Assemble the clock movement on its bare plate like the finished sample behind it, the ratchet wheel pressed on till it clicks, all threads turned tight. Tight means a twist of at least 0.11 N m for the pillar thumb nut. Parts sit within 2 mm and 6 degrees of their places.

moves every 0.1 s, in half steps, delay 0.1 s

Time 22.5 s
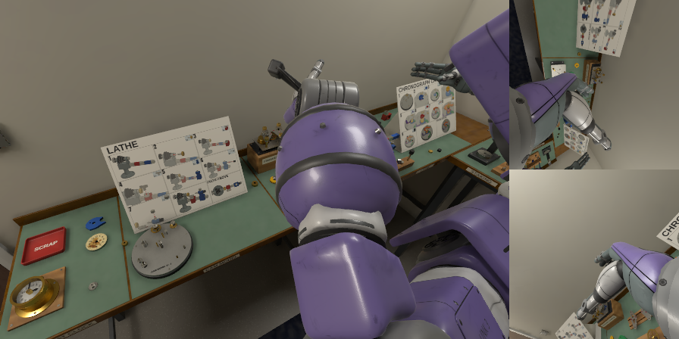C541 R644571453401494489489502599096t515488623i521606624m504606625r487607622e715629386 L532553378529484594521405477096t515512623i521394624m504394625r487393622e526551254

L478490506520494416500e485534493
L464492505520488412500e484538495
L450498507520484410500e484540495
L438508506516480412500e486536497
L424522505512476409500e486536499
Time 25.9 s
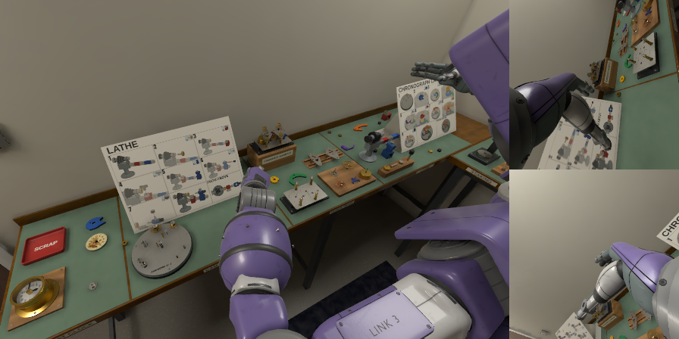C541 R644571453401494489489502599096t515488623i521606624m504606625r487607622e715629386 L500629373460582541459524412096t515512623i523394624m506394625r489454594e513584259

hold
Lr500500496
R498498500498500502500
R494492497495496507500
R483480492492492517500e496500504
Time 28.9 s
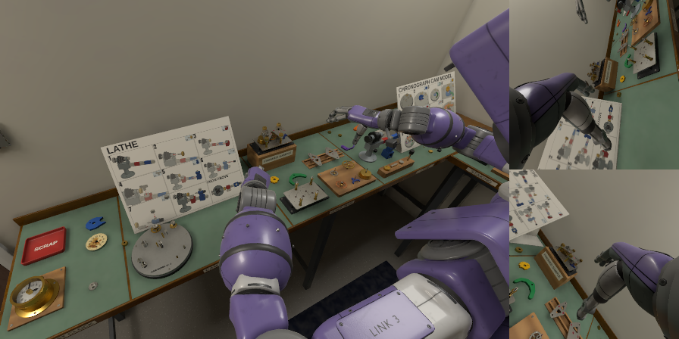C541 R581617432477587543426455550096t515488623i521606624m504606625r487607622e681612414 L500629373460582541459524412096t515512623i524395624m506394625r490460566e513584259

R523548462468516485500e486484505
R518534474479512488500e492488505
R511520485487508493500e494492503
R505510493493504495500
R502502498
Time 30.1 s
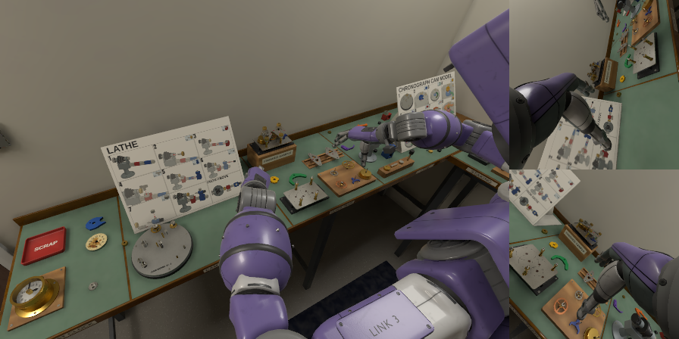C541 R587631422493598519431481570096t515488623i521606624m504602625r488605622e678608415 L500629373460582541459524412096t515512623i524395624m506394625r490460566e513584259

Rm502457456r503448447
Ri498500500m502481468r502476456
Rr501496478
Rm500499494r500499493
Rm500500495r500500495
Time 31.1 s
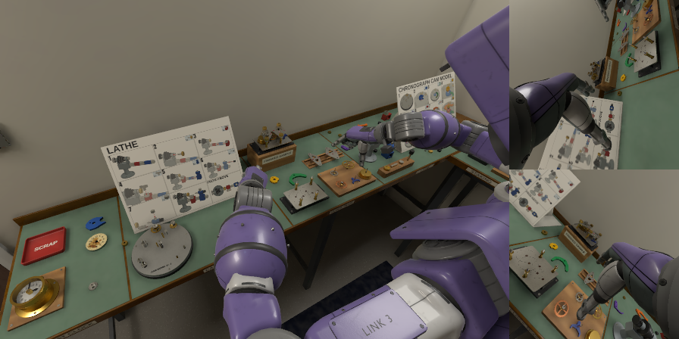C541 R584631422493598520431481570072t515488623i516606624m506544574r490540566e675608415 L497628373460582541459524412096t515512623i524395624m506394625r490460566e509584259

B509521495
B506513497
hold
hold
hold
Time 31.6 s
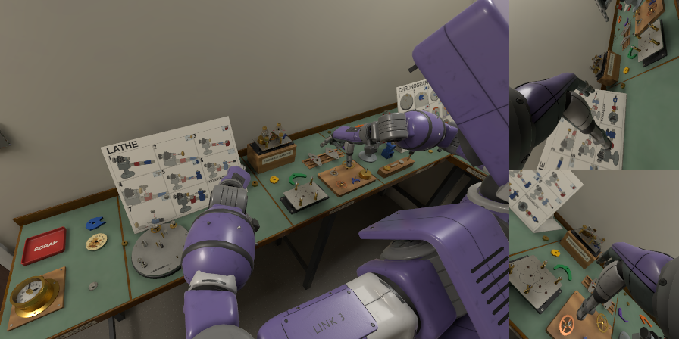C541 R575631421494598520432481571072t515488623i516606624m506544574r490540566e666608413 L487629374461582542457524413096t515512623i524395624m506394625r490460566e498584260

hold
hold
hold
hold
R502522504514484483500t500502501i500498501 L515510513501496492500
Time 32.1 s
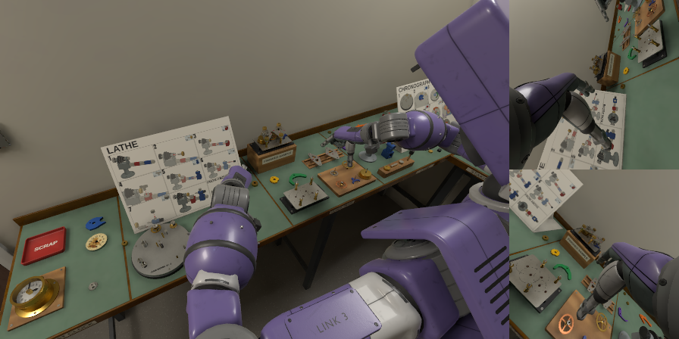C541 R576631421493598520432481571072t515488623i516606624m506544574r490540566e667608413 L488629374461582542457524413096t515512623i524395624m506394625r490460566e499584260

R505546508527466467500t500507501i500493501 L528522526502494482500
R505556512533460461500t500512501i500489501 L539532537504490474500
R507556511533460461500t500514501i500488501 L548536544505488469500
R507556509533460461500i499487500 L557540547507486465500
R507550507529462463500i499487500 L557542549507486463500
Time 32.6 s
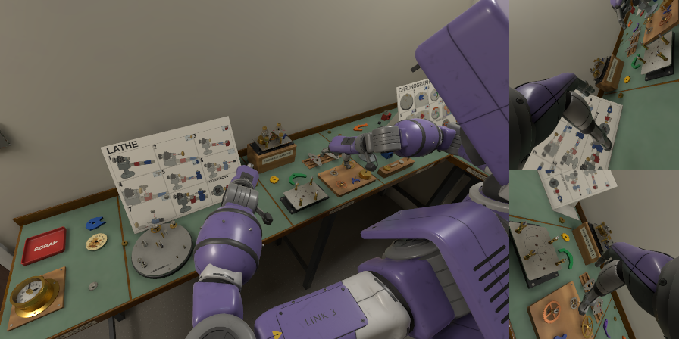C541 R577642424511590542412489546056t515498625i516594625m506544574r490540566e666609413 L496635381473587542469533411096t515512623i524395624m506394625r490460566e496593266

R504532504518476476500t500503498i500495500 L553540547507488465500
Rt500507499i500495500 L546538542505488469500
Rt500505500i501493500r500500499 L537528531504490478500
Rt501524498i502473496m500500497r500500497 L528520522505494484500
Rt500503500i499500500m501500500r501500500 L513510511503498492500
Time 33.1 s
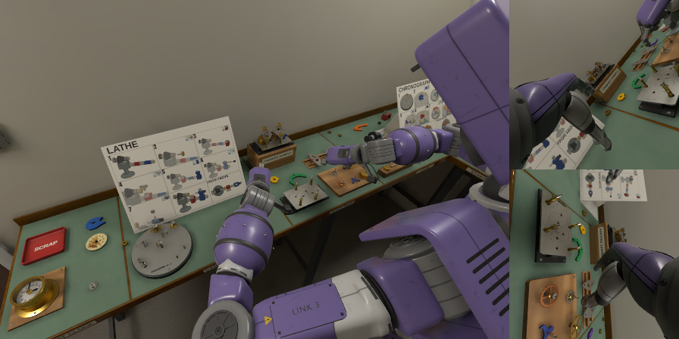C541 R579648426517581557404500528039t515509624i515581625m506544574r490540566e666609413 L510645393494589544490544411096t515512623i524395624m506394625r490460566e497611277

Ri499507500m500500501r500500501
Rm500500502
Ri500505500
R506500501500496500500e512490501
R531504509500478502500
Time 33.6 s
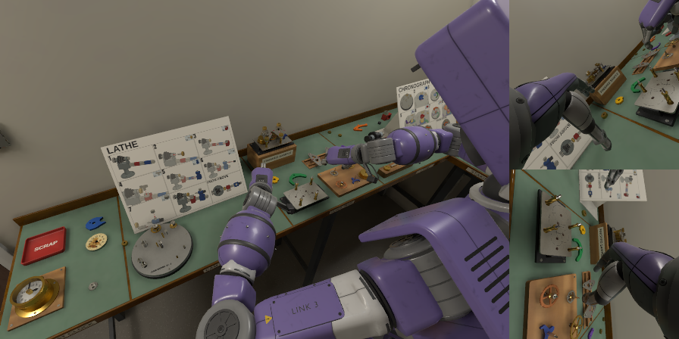C541 R579648426517581556404500529035t515512624i515581625m506544574r490540566e666609413 L512646394497589546493545411096t515512623i524395624m506394625r490460566e497613278

R560508517500456502500
R580510519500444502500
R588508518500438502500
R574506517500446502500
R558504517498456502500e569452462
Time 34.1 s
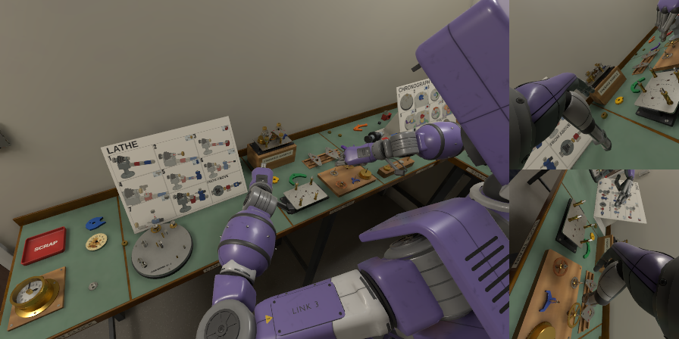C541 R593650430493581559401499490036t515512624i515581625m506544575r490540566e694601405 L512646394497589546493545411096t515512623i524395624m506394625r490460566e497613278

R552506515498460502500e547456470
R550504516500464502500
R548504516500468502500
R545504514500468502500
R543504512500466502500
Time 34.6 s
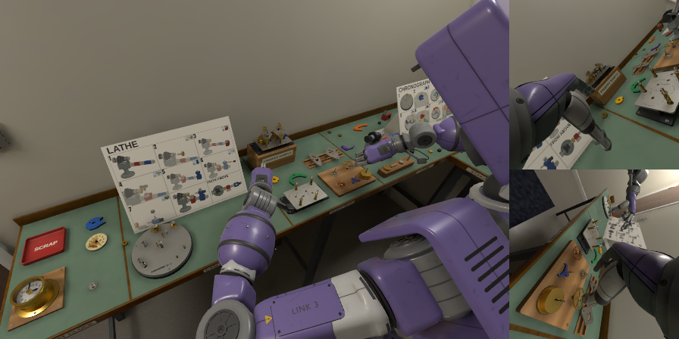C541 R607651434472580552411497455036t515512624i515581625m506544575r490540566e708592396 L512646394497589546493545411096t515512623i524395624m506394625r490460566e497613278

R543516512500466500500
R541532512500466502500e502520496
R531544509500474502500
R512546503
R500532500
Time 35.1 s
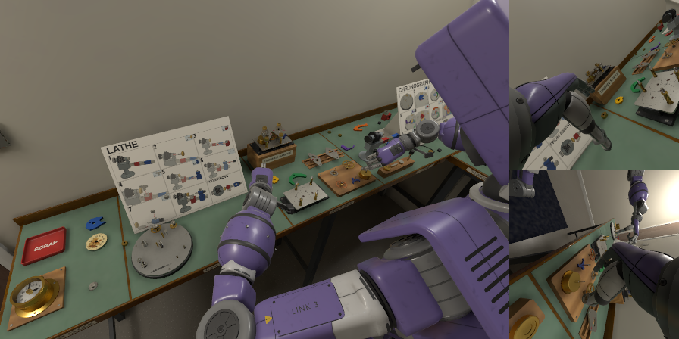C541 R617658436457580542427496432036t515512624i515581625m506544575r490540566e710595394 L512646394497589546493545411096t515512623i524395624m506394625r490460566e497613278

R498514498
hold
hold
hold
R502512500
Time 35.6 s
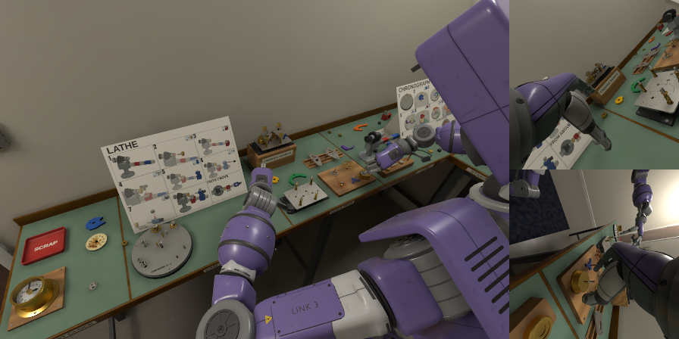C541 R617662436456580542427496431036t515512624i515581625m506544575r490540566e709597394 L512646394497589546493545411096t515512623i524395624m506394625r490460566e497613278

R504522498
R504526498
R502522500
R500514500
hold
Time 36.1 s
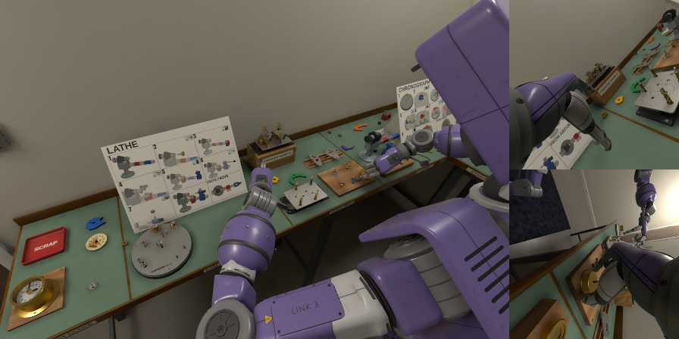C541 R618667436456580542427496431036t515512624i515581625m506544575r490540566e708598394 L512646394497589546493545411096t515512623i524395624m506394625r490460566e497613278

hold
Rt500504500i500497500
Rt500506500i500495500
Rt500506500i500495500
Rt500505500i500495500
Ri500495500
Rt500499500i500495500
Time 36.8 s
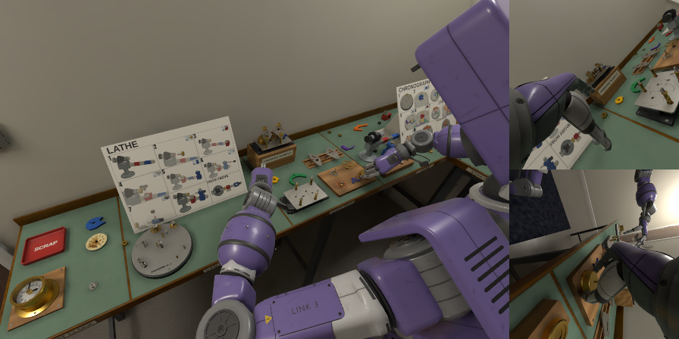C541 R618667436456580542427496431028t515517624i515576625m506544574r490540566e708599395 L512646394497589546493545411096t515512623i524395624m506394625r490460566e497613278

Rt500499500i500500501
Rt500505499i501497499m500500499r500500499
Rt500507499i501495499m500500497r500500497
Rt500508499i500494499
Rm500500497r500500497
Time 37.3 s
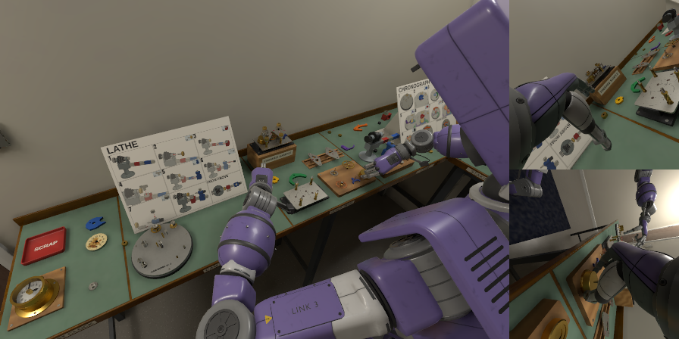C541 R618667436456580542427496431025t515518624i516573625m506544573r490540564e708599395 L512646394497589546493545411096t515512623i524395624m506394625r490460566e497613278

Rm500500497r500500497
Rt500505499i501494499m500500497
R500498500m500500497r500501497
R500488500
R500476500
R500464500m500500498r500501499
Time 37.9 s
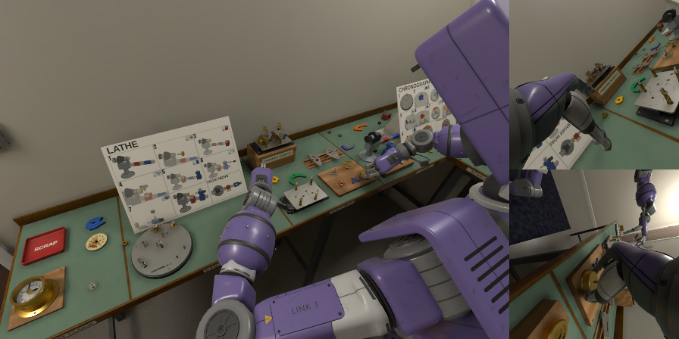C541 R618666436456580542427496431025t515518624i516573625m506544568r490541560e709598394 L512646395497589546493545411096t515512623i524395624m506394625r490460566e497613278

R500454500
R500442500
R500436500
R502446500
R500460500
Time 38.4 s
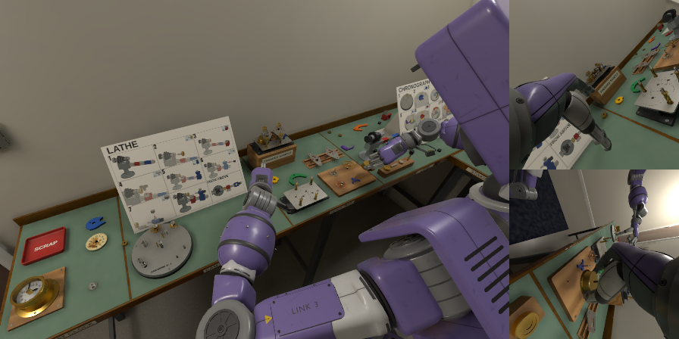C541 R618653436456580542427496432025t515518624i516573625m506544566r490542559e711594393 L512646394497589546493545411096t515512623i524395624m506394625r490460566e497613278

R500478500
hold
R500498500
hold
hold
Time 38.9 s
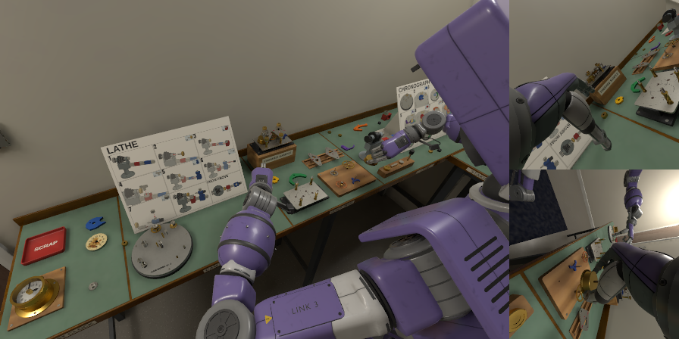C541 R618648436457580542427496431025t515518624i516573625m506544566r490542559e712593392 L512646394497589546493545411096t515512623i524395624m506394625r490460566e497613278

R477500490
R450500478
R429500470e469502531
R416498463
R406498458500500502500
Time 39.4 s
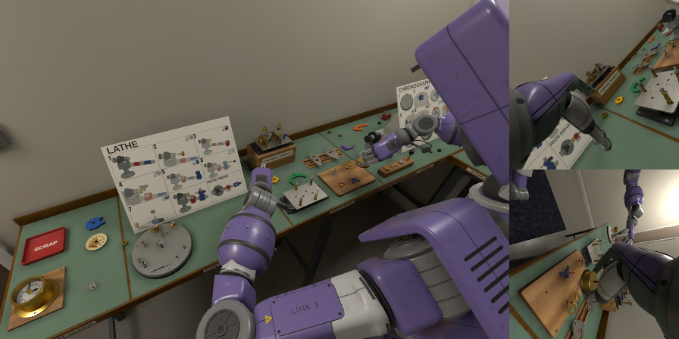C541 R606648431457580542427496431025t515518624i516573625m506544566r490542559e708594396 L512646394497589546493545411096t515512623i524395624m506394625r490460566e497613278

R408500460
R406500458
R404498459e428498545
R406498458e421494541
R406498458e419498538
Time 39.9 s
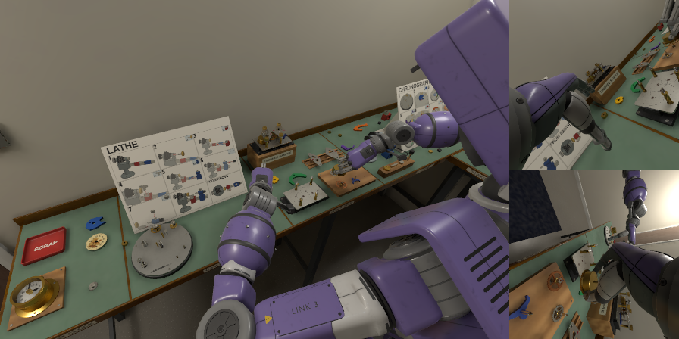C541 R581648420456579542427496431025t515518624i516573625m506544566r490542559e692595407 L512646394497589546493545411096t515512623i524395624m506394625r490460566e497613278

R406500458498502502500e413506532
R406500460e412512526
R404496461e407514521
R408502460e409520512
R416508463500500502500i500495499e416524506
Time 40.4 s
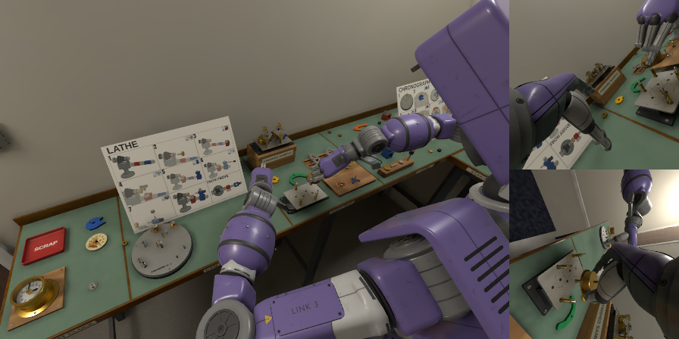C541 R555648409456580542427495432025t515518624i516573625m506544566r490542559e668597415 L512646394497589546493545411096t515512623i524395624m506394625r490460566e497613278

R427516467t501506499e426526499
R458536480e455532494
R485550493e483534493
R502554502e497532494
R502538502
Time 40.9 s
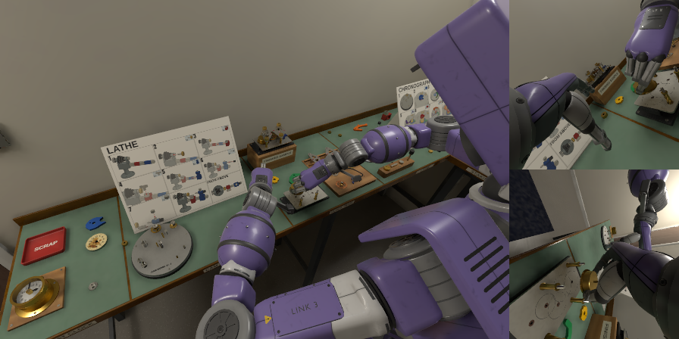C541 R543657404456579542427495432025t516519624i515573625m506544566r490542559e652604415 L512647394497589546493545411096t515512623i524395624m506394625r490460566e497613278

R500518500
hold
hold
hold
Rt499506500
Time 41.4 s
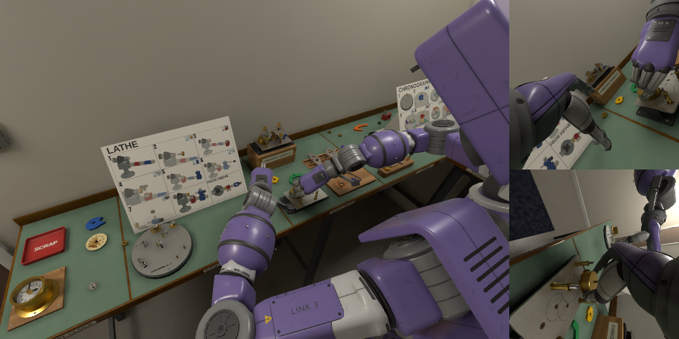C541 R543661404455579542427494432025t516519624i515573625m506544566r490542559e652608414 L512646394497589546493545411096t515512623i524395624m506394625r490460566e497613278

hold
hold
R502500500502500498500
R504502500504500496500
hold
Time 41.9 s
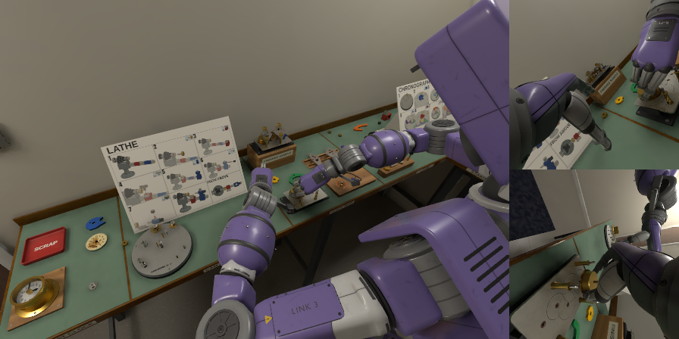C541 R543661404456579542427496432025t516519625i515573625m506544566r490542559e652607414 L512646394497589546493545411096t515512623i524395624m506394625r490460566e497613278

hold
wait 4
R498500498500500498500
R498502498
R500504498500500498500
R502508500
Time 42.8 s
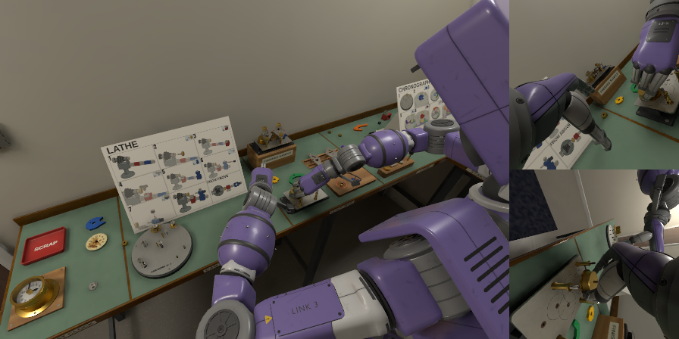C541 R543661404457580543427498432025t516519625i515573625m506544566r490542559e651607414 L512646394497589546493545411096t515512623i524395624m506394625r490460566e497613278

R500510500
R500510500
R500508500
R500506500
hold
